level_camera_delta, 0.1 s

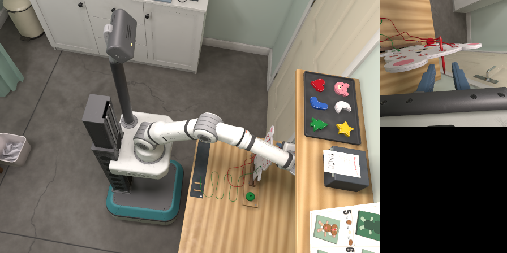R 477 1252 553, -4 76 65, 16 -63 76, 30. Base. Camera 1615, 6 89 46, 100 -7 0

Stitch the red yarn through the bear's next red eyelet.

R499505504501500499500 B500500500
